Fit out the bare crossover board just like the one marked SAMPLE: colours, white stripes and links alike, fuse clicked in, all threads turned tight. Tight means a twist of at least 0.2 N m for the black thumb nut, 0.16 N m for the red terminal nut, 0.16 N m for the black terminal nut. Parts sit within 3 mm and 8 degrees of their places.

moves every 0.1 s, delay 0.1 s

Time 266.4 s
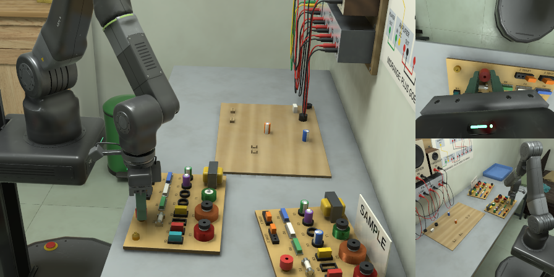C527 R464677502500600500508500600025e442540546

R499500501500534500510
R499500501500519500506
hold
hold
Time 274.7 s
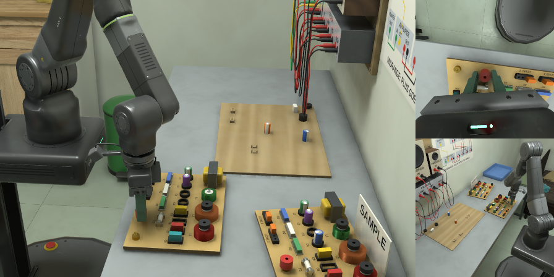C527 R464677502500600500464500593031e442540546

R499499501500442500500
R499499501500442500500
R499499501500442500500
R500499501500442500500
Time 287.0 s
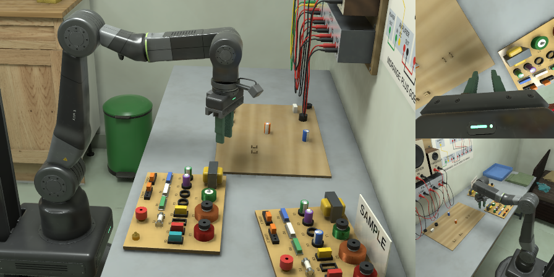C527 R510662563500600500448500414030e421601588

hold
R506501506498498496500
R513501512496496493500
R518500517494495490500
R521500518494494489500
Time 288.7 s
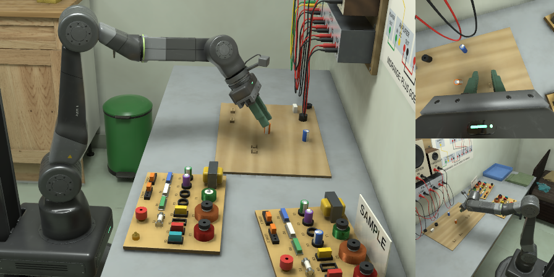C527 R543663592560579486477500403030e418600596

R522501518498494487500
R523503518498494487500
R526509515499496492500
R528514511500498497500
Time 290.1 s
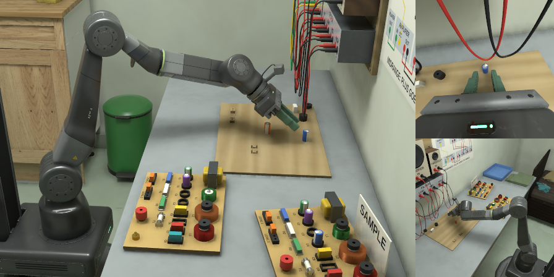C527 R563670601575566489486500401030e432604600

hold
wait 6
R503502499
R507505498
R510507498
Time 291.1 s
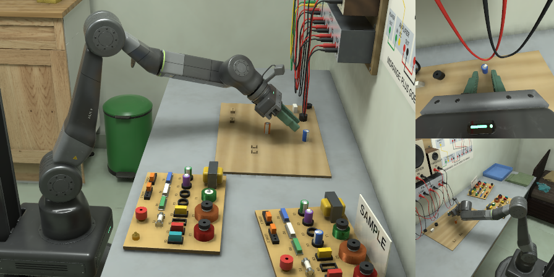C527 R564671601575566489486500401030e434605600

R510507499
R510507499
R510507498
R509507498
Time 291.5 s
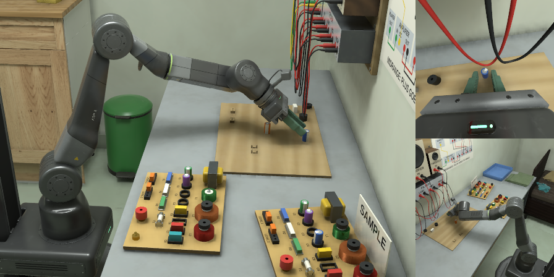C527 R569675600575566489486500401030e439607600

R508505498
R505503499
hold
hold
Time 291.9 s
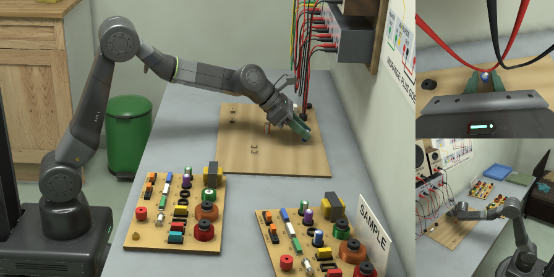C527 R572677600575566489486500401030e441608601

R499499499500500500482
R499499499
hold
hold
R499499500
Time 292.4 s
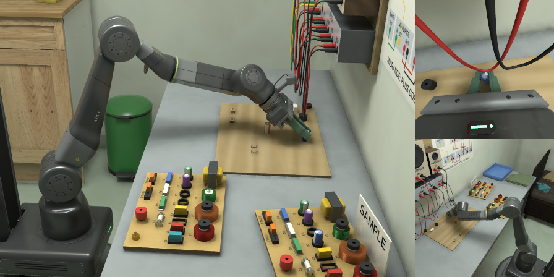C527 R571677600575566489486500401017e441608601

hold
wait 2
R494496500
R489493501
R482491501
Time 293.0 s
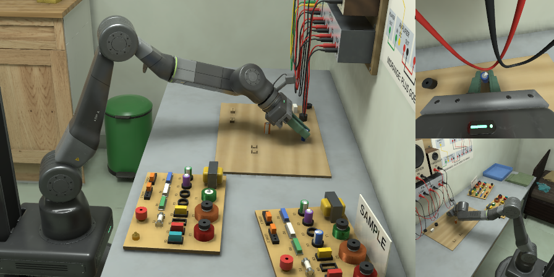C527 R569675600575566489486500401016e439607600

R477494501
R472495498
R469498495
R469500492
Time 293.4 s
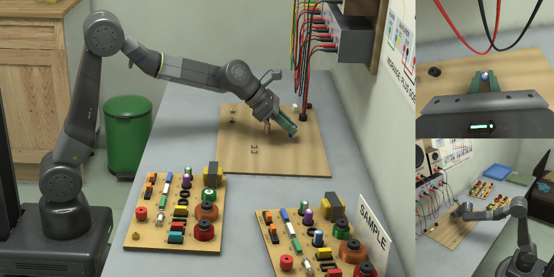C527 R558674599575566489486500401016e429603598

R470502490
R474503490
R480504492
R488505495
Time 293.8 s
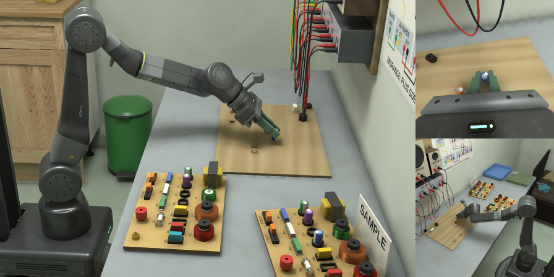C527 R547675595575566489486500401016e420601596

R494506497500500500515
hold
hold
hold
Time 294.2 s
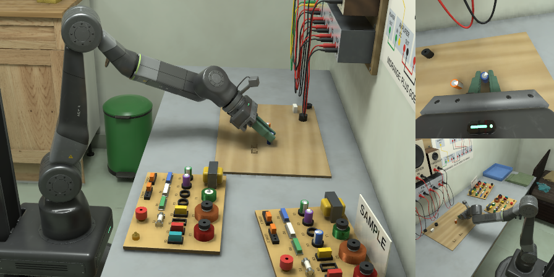C527 R546677595575566489486500401031e419600596

R499500500
hold
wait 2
R499497499501500506500
R499495499502499512500
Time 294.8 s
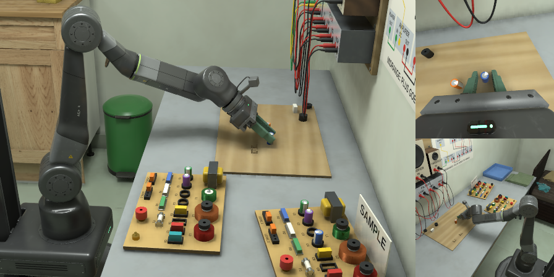C527 R546676595573568490486500401031e420600596

R499495501502498516500
R498495501502498517500
R498495501502498517500
R498495501502497517500
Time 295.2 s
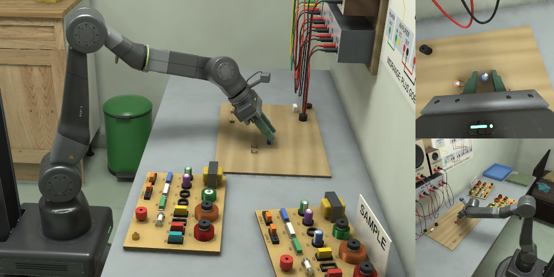C527 R545674595555584494489500401031e424602596

R499496501502496517500
R499496500501496516500
R499497499501496516500
R498496500501495517500
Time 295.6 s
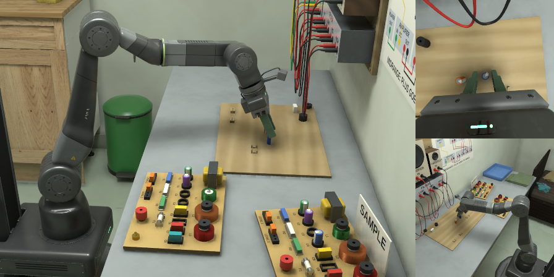C527 R545673595533594499495500400031e434605597

R498495500500495517500
R498495499500496517500
R498495499500496516500
R498496499500496515500
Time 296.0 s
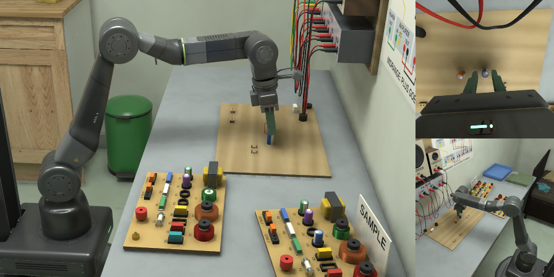C527 R545671595512599501501501400031e447611598

R498497500500497510500
hold
hold
hold
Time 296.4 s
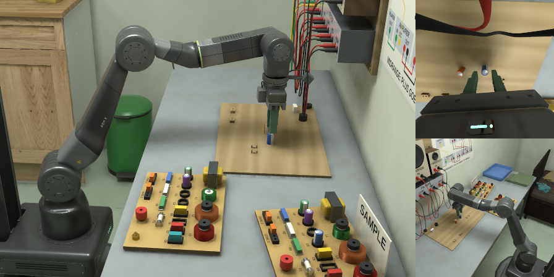C527 R544671595500600501505501400031e452614598

hold
hold
R500500500
R501500500
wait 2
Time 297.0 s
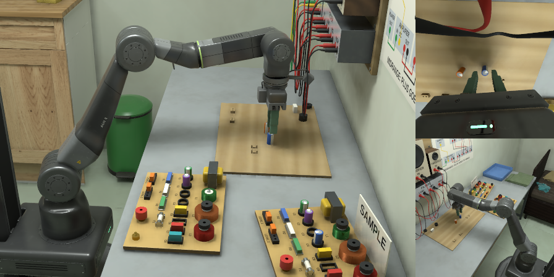C527 R545671595500600501505501400031e452614598

hold
R498505500
R498511500500501500500
R498513499
R499513499
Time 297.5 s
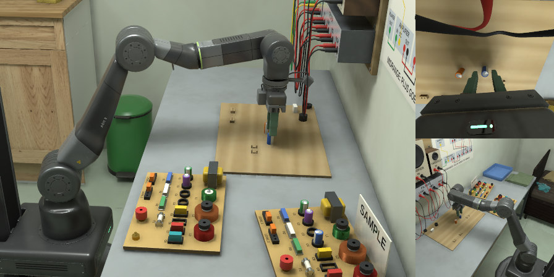C527 R544674595500600501504501400031e452614598

R499510500
R499507500
hold
hold
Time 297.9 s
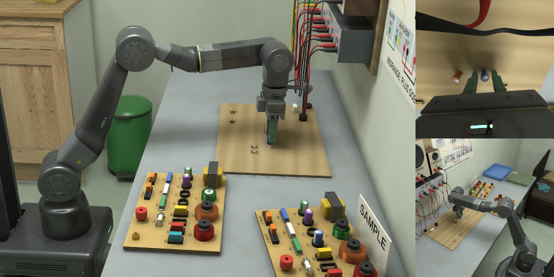C527 R544678595500600501504501400031e452614598

R499499500500500500480
hold
hold
hold
hold
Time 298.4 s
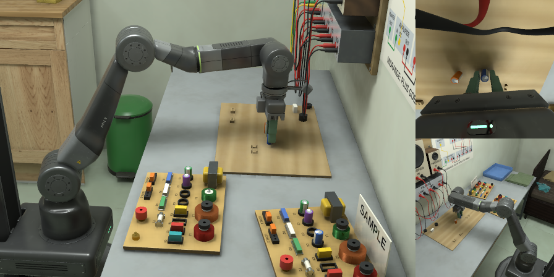C527 R544678595500600501504501400017e452614598

hold
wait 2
R499492500
R499483500
R499475500
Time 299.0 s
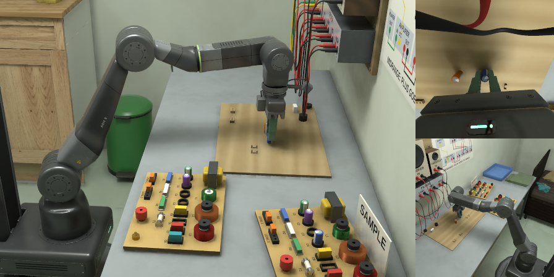C527 R544674595500600501504501400017e452614598

R498471497500501500500
R490470486500507500500
R480473474500514500500
R473481465500524499500
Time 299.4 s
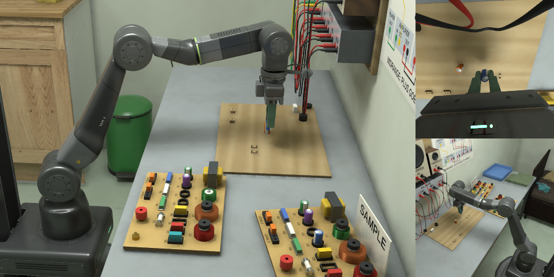C527 R539662588500600501489501401017e448611596

R470492461500533500500
R469498458500537501500
R469499458499538501500
R469499458499538500500
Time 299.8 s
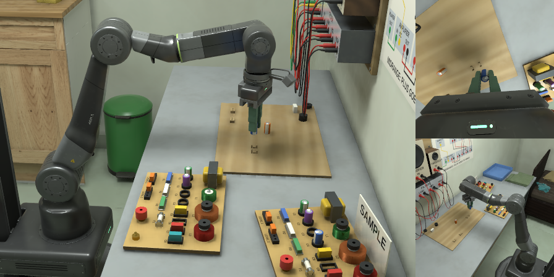C527 R527661572500600501444501417017e436606590

R468499459499537500500
R468499459500537500500
R469499459500537500500
R469499459499537500500
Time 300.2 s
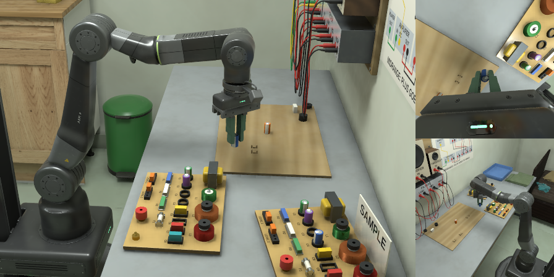C527 R514661555501600501409501459017e426602585

R469499459499537501500
R468499459500537501500
R468500459500538500500
R469500459499538500500
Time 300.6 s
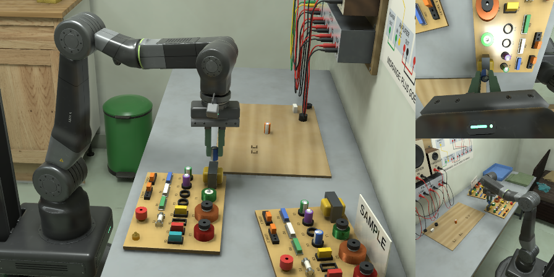C527 R501661537500600500401500514017e420601582

R470500459499536500500
R470505461500532501500
R473512466500527501500
R482520477499516500500
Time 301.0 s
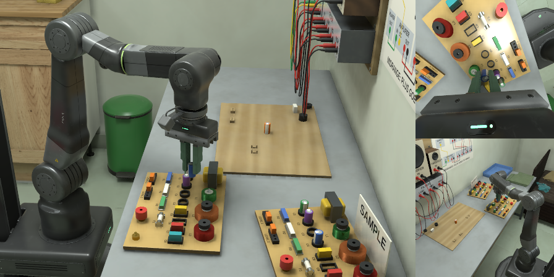C527 R488664520500600501419499559017e417600578

R491524488499506500500
R497522496
R499518500
R499510501
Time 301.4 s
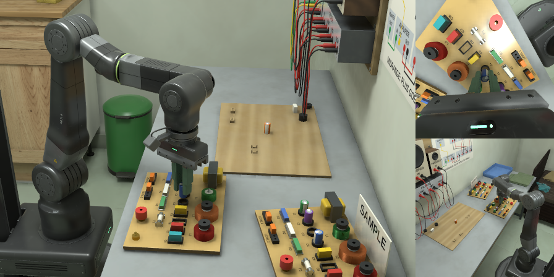C527 R486674517500600500422500563017e417601577

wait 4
R500499501
hold
R500499501
hold
hold
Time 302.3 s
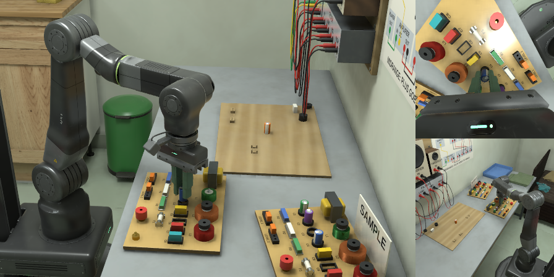C527 R486674517500600500422500563017e417601577

R500501501
R500502501500499500500
R500503501
R499504501
R499506501
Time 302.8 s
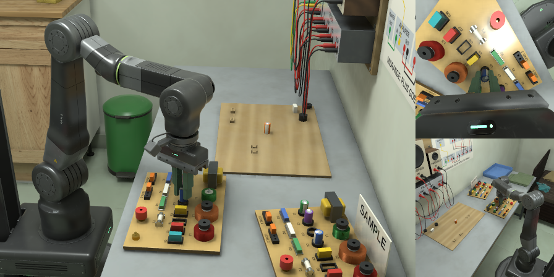C527 R486675517500600500422500562017e417601577

R500507501
hold
R500501500
hold
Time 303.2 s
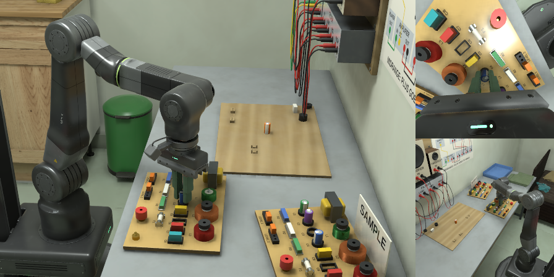C527 R486677517500600500422500562017e418601577

hold
R500501501500500500510
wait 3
R499500500
R499499500
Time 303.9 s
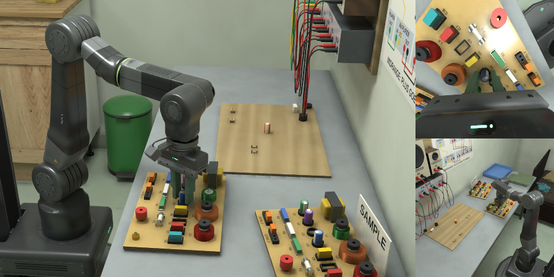C527 R486678517500600500422500562027e418601577

hold
hold
R500488501
R500477502500500500511
R504472509499499500500
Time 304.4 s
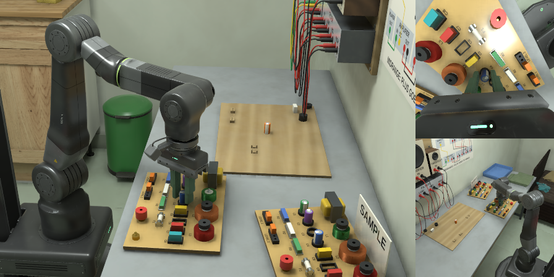C527 R486674517500600500422500562027e417601577

R509474519498496501500
R515481530496488502500
R519490538493481504500
R522496543492477505500
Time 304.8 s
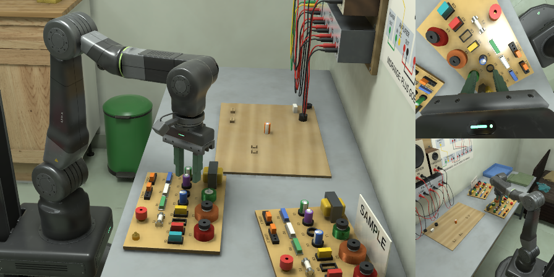C527 R492665529497600493413500549038e416600582

R523498544491476504500
R523499543491476502500
R523499542491476502500
R523500542491476501500
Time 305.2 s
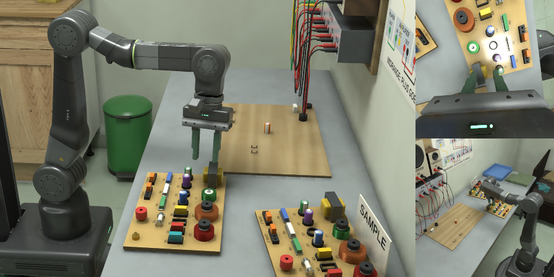C527 R501664545497598480402500519038e417600588

R524500543491476500500
R525499543491476499500
R525499543491476498500
R525499543491476497500
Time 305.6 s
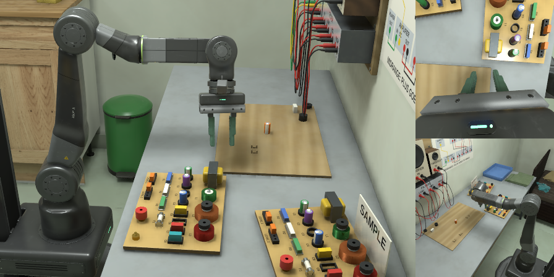C527 R512664563506594467401500483038e418600593

R525499543491476497500
R526499544492476496500
R527498544492476495500
R526498544493476494500
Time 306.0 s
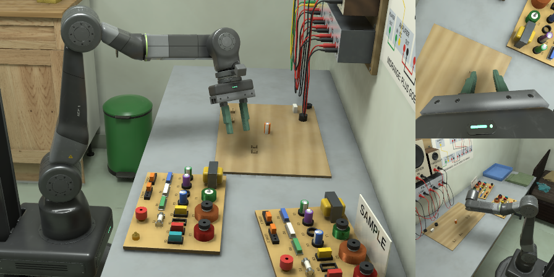C527 R525664585526587459416500446038e420601597

R526499545493476494500
R527498545494476493500
R527498545494476492500
R527498546495476491500
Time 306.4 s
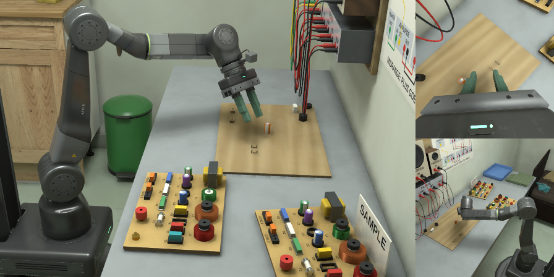C527 R537663604548580464440499420038e422601602

R526498547496476491500
R526498547497475491500
R527498546497476491500
R529502543498479491500
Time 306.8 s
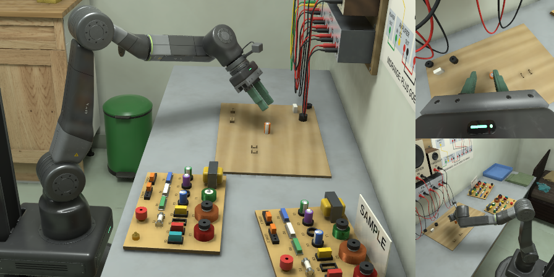C527 R547663622566572477468500405038e425603606

R531507539499482492500
R531514524500489495500
R529519509
R523518500
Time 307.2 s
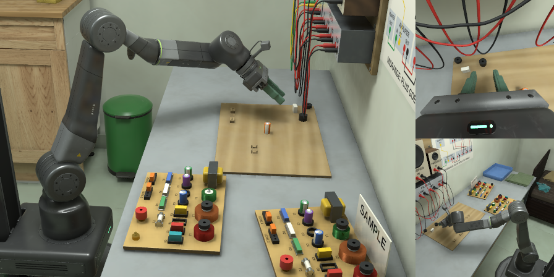C527 R560667636575566491489499401038e435607611

R516513498501500500500
R508506497
R502501498
hold
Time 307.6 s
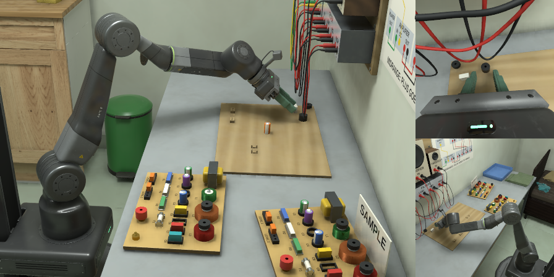C527 R566672636575566491489500401038e439609612

hold
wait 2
R499499498
hold
R499499498
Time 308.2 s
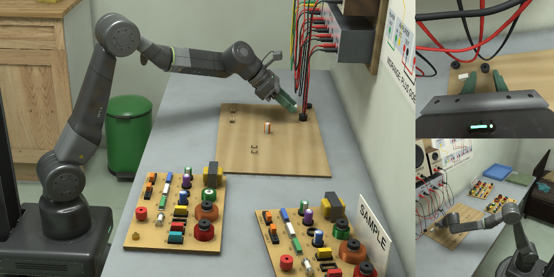C527 R566672636575566491489500401038e439609612

hold
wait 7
R503502499
R507505499
R509507498
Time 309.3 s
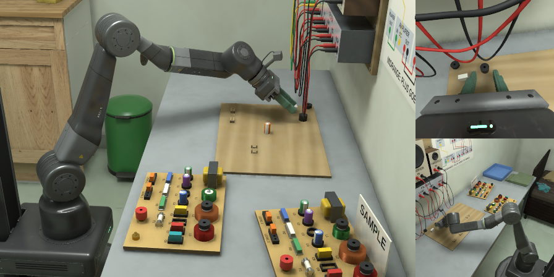C527 R567673635575566491489500401038e440610613

R509506498
R509507499
R509507499
R509506498
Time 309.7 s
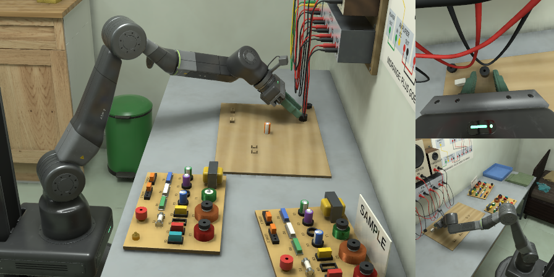C527 R571677635575566491489500401038e444612614

R507505498
R504503499
R501500499
hold
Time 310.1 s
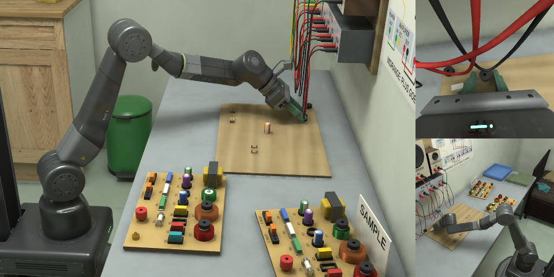C527 R574679635575566491489500401038e447614614

R499499499500500500481
hold
hold
hold
hold
